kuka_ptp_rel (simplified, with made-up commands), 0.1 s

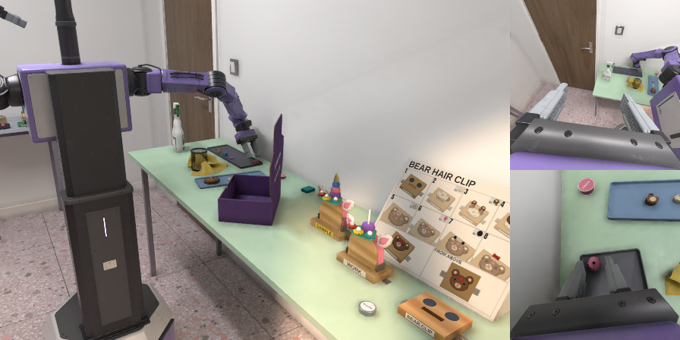R joints 92 111 51 72 45 100 113, 41 -743 45, -61 -4 -79, -6 100 -1, 36. L joints 135 58 88 97 129 79 -61, 438 111 638, 17 -87 -47, -98 -12 -15, 94. Torso joints 755. Base. Camera -1555 248 647, 80 -50 -34, -53 -85 0

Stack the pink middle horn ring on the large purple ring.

R: PTP_REL {A1 0.93, A2 -0.08, A3 -1.67, A4 -0.62, A5 0.62, A6 -1.14, A7 0.34}
